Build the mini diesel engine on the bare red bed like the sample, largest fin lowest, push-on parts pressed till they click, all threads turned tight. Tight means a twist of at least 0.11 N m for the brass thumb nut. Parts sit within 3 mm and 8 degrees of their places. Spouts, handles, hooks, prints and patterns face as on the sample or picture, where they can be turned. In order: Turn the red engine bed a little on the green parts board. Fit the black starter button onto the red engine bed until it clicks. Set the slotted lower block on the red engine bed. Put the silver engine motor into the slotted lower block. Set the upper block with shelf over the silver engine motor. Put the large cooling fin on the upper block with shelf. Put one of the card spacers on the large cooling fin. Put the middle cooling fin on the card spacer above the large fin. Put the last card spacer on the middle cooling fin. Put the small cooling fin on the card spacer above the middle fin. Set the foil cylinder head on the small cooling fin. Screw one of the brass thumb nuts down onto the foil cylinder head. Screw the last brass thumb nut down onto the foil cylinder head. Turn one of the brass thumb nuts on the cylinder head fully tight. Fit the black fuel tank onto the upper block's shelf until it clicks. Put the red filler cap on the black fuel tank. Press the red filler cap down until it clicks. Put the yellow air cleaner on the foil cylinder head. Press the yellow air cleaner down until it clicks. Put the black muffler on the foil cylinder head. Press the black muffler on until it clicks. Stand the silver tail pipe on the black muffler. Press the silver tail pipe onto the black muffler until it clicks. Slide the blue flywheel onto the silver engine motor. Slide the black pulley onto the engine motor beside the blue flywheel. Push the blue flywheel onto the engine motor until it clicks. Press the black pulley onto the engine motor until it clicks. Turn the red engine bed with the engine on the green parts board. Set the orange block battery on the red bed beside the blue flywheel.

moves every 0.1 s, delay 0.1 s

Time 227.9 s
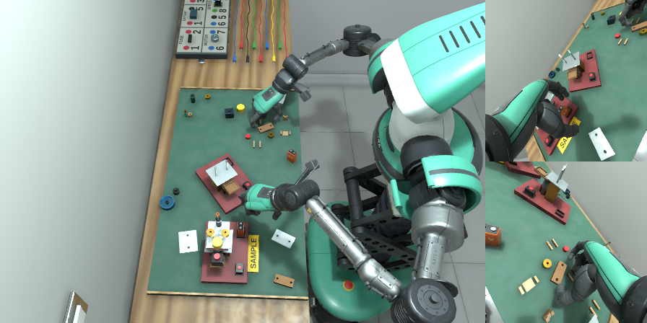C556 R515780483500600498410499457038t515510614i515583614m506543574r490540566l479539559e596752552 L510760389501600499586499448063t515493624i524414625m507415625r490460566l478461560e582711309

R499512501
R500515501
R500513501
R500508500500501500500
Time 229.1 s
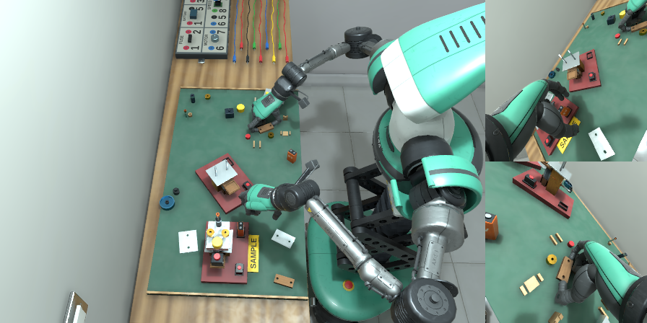C556 R514788483500600498409499459031t516515607i516579608m506543574r490540566l479539559e598754551 L510760389501600499586499448063t515493624i524414625m507415625r490460566l478461560e582711309

Rt500505502i501493500m500500497r500500497l500500497
Rt500507501i501491499m500500497l501500497
Rt500507499i501491497m500500497r500500497
Rm500500497r500500497l501501498
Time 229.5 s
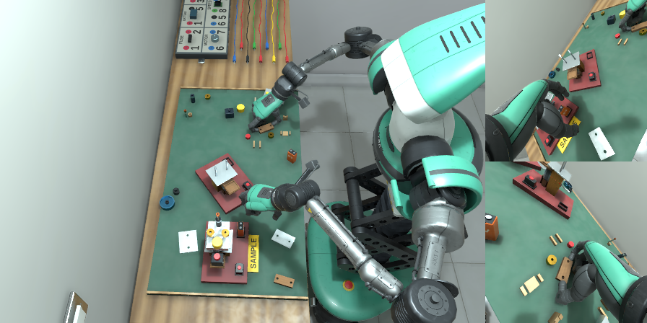C556 R514787483500600498409499459030t515516609i516578609m506544571r490540563l479539557e598754551 L510760389501600499586499448063t515493624i524414625m507415625r490460566l478461560e582711309

Rm500500497l500500498
R500501500m500500497r500500497l500500498
R500496501t500508500m500500497l500500498
R500489500m500500497r500501497l500501498
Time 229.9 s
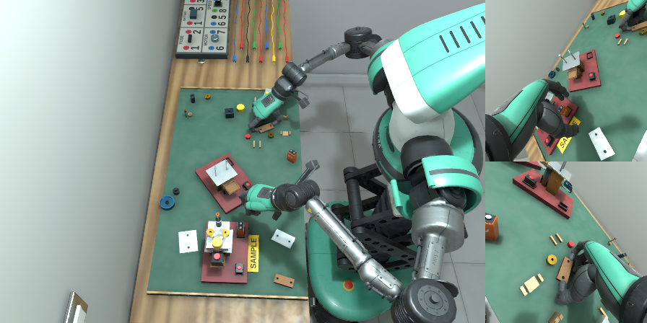C556 R514787483501600498409500459030t515516609i516577608m506544567r490540560l479540554e598754551 L510760389501600499586499448063t515493624i524414625m507415625r490460566l478461560e582711309

R498479498
R495471493t501509498m500501498r500501498l500501498
R489466482500498500500
R482464470500497500500
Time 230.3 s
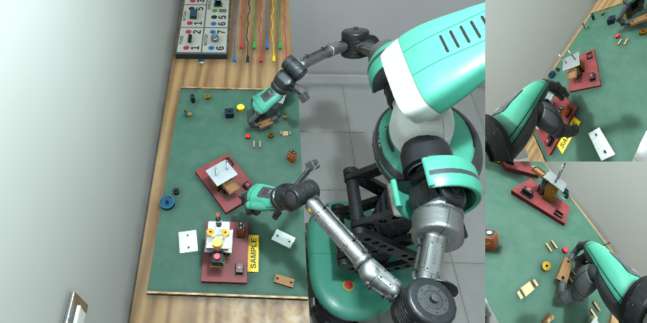C556 R512777480500600498409499458030t515516609i516577608m506544564r490541557l478541552e591755549 L510760389501600499586499448063t515493624i524414625m507415625r490460566l478461560e582711309

R475465460500496500500m500501499r500501499l500501499
R471468453500496500500
R470471450500495500500
R470473449500495500500
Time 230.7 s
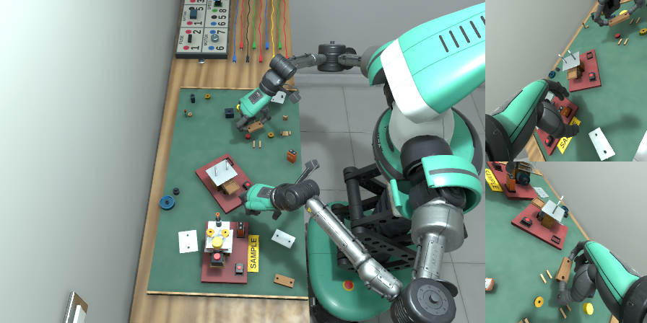C556 R501763462501600498412500453031t515516609i516577608m506545563r490542556l478542551e568758532 L510760389501600499586498448063t515493624i524414625m507415625r490460566l478461560e582711309

R469475449500495501500
R469477448499496501500
R468479449499496501500
R469482451499496501500
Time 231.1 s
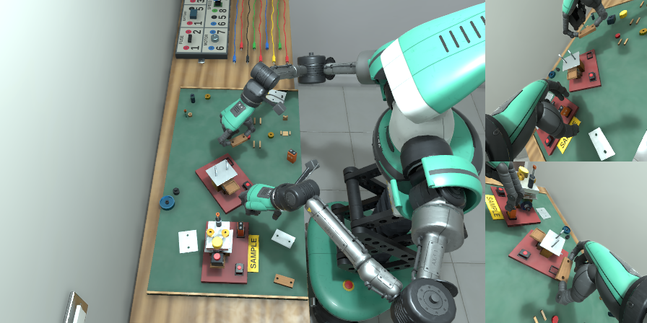C556 R489754441502600498415500447031t515516609i516577608m506545563r490542556l478542551e550751512 L510760389501600499586499448063t515493624i524414625m507415625r490460566l478461560e582711309

R473488458
R479495467500499501500
R487504480
R494510492499500501500
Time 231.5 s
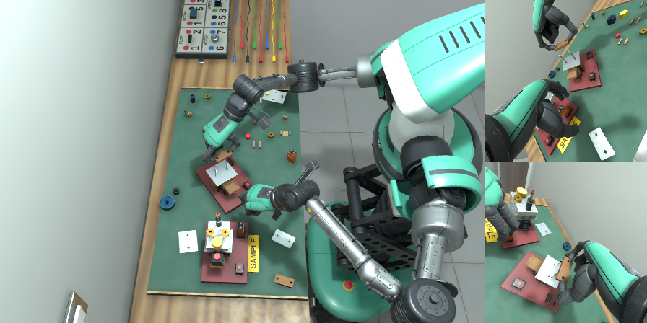C556 R480751426502600499417501444031t515516609i516577608m506545563r490542556l478542551e544745499 L510760389501600499586499448063t515493624i524414625m507415625r490460566l478461560e582711309

R498510499
hold
hold
hold
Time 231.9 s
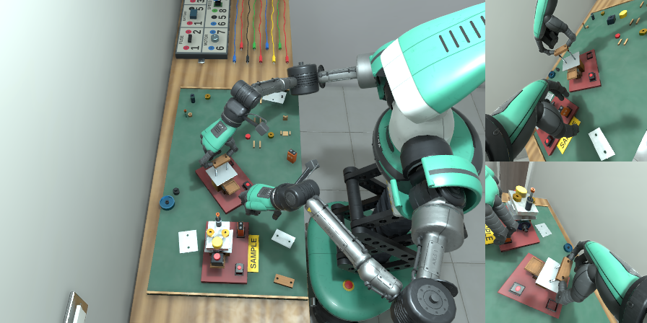C556 R479753426501600498417500444031t515516609i516577608m506545563r490542556l478542551e545746499 L510760389501600499586499448063t515493624i524414625m507415625r490460566l478461560e582711309

hold
R500501501i501492499r499501499
R500503501499501500500
R500504500
R500505500i501492498
R500505500
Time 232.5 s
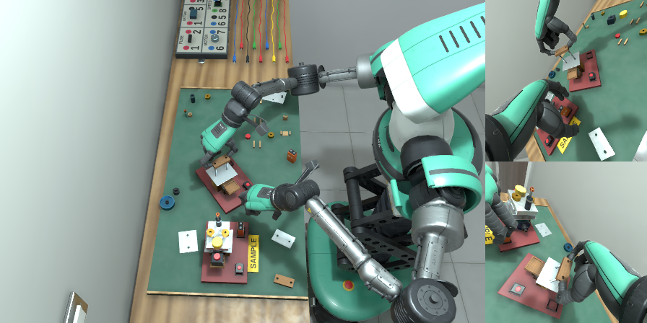C556 R479755426501600497416499445031t515516609i516578609m506545563r490543556l478542551e545748499 L510760389501600499586499448063t515493624i524414625m507415625r490460566l478461560e582711309

R500505500500500499500
R500505500
R501505500
R501505500
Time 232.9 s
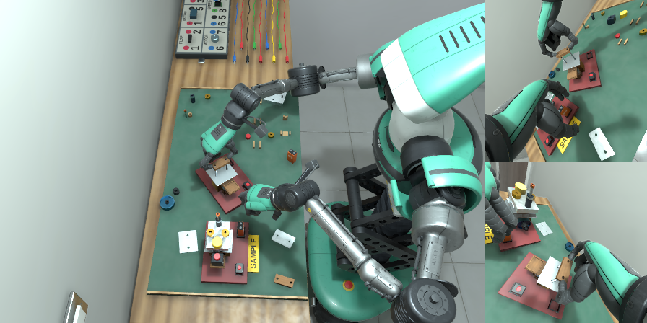C556 R479757426502600497416500445031t515516609i516578609m506545563r490543556l478542551e546749499 L510760389501600499586499448063t515493624i524414625m507415625r490460566l478461560e582711309

R500505500
R500505500
R500505500
R500504500
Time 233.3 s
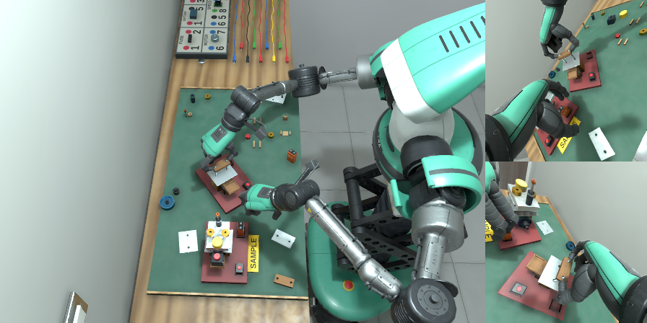C556 R479759426502600497416500445031t515516609i516578609m506545563r490543556l478542551e546750500 L510760389501600499586499448063t515493624i524414625m507415625r490460566l478461560e582711309

hold
R500502500
hold
hold
